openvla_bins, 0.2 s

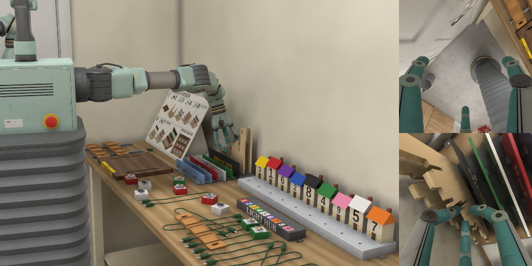R 122 62 2153, 27 96 9, -80 17 57, 22, tips 0 -19 147, 16 9 147, -16 9 147. L -755 -201 2142, -1 97 24, 96 -6 27, 142, tips 0 82 147, 71 -41 147, -71 -41 147. Base. Camera 666, 1 -97 -24

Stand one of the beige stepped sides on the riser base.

128 128 128 128 128 128 27 128 132 128 124 126 129 132 125 129 128 128 128 128 128 128 255 128 128 128 128 128 128 128 128 128 128 128 128
